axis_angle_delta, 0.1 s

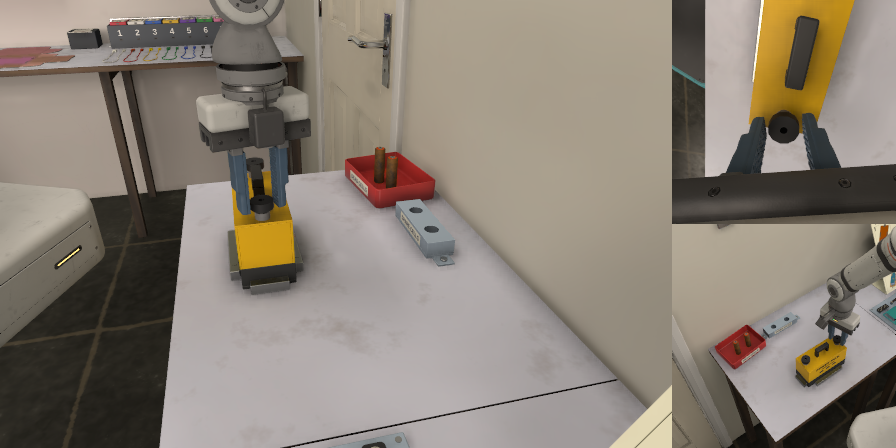R 414 165 936, -1 -1 -100, 76 64 -1, 33. Base. Camera 605 -312 1182, -18 86 -49, 98 20 -1

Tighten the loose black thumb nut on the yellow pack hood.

position: 0.0 0.0 0.0; rotation: 0.02 0.00 1.00 29.0
base: 0.0 0.0 0.0
